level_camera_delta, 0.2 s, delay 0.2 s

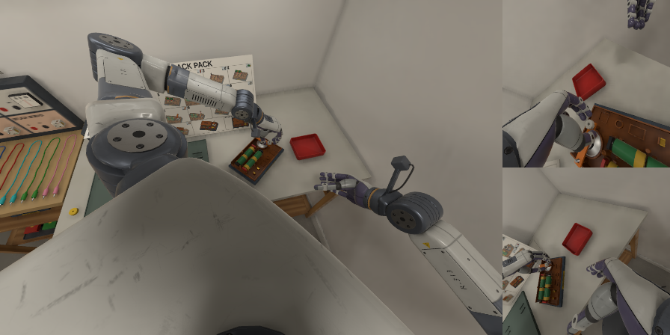R 223 486 225, -86 41 30, 50 61 62, 96, tips 15 -12 123, 21 106 124, 4 106 125, -13 107 122, -28 104 102. L 78 562 445, 0 100 0, -97 0 -23, 26, tips 15 -26 124, 24 -67 125, 6 -68 125, -10 -41 66, -22 -40 59. Base. Head 47 60. Camera 632, 0 87 49, 100 0 0

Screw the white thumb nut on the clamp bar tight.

R500500500t500500500i500500500r500500500l500500500 L500502498500500500490t500495500i500505500m500505500r500500500l500500500 B500500500
